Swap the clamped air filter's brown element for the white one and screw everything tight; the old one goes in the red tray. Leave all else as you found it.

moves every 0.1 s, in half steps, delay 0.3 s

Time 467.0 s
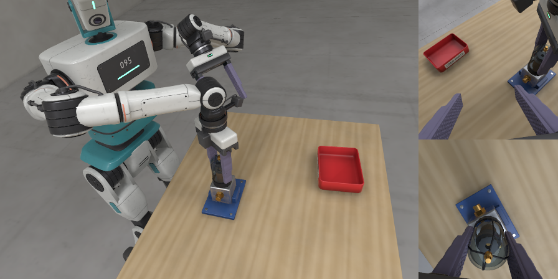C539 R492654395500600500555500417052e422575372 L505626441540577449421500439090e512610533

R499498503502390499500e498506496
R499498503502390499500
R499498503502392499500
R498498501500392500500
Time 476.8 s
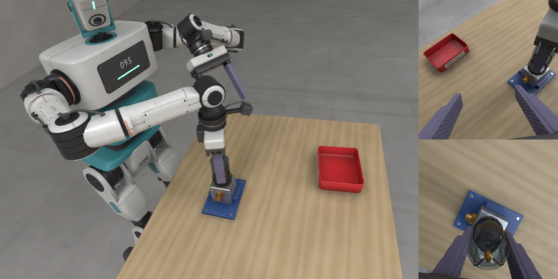C539 R492653395500600500514500401052e422587369 L505626441540577449421500439090e512610533

R498500501501500502511
hold
hold
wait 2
R500500500500500500500
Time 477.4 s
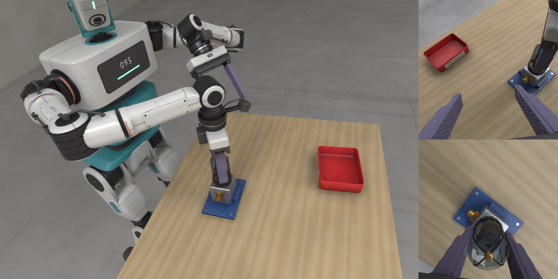C539 R492653395500600500518500402053e422587369 L505626441540577449421500439090e512610533

R500500500500508500500
R500500500500550500500
R500500500500594500500
R502500499500612500500
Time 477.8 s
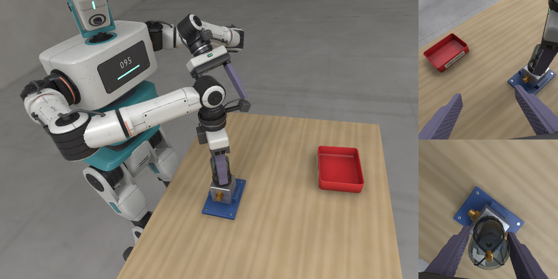C539 R492653395500600500515500401063e422587369 L505626441540577449421500439090e512610533

R502500499500614500500
R500500500500614500500e498486501
R500500500500616500500
R500500500500616500500
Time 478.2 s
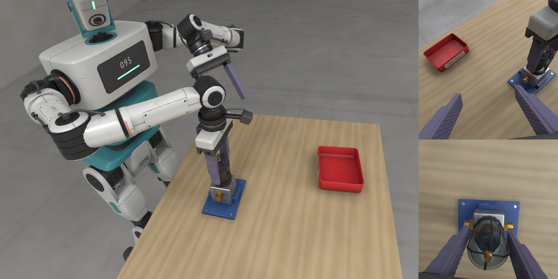C539 R492653395500600500440500420063e422587369 L505626441540577449421500439090e512610533

R500500500500616500500
R500500500500616500500
R500500500500616500500
R500500500500616500500
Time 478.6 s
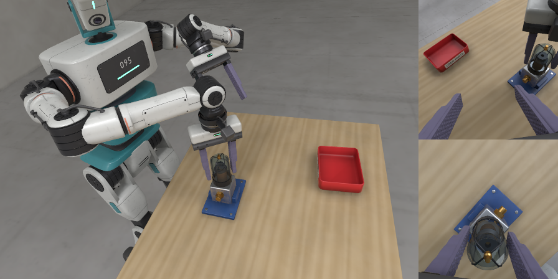C539 R492653395500600500400500496063e422585369 L505626441540577449421500439090e512610533

R500500500500614500500
R500500500500614500500
R500500500500616500500e499484503
R500500500500616500500
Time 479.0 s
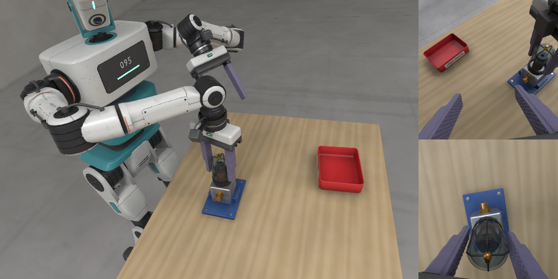C539 R492653395500600500434500575063e422584370 L505626441540577449421500439090e512610533

R500498500499616498500
R500500500500616500500
R500500500500616500500
R500500500500614500500
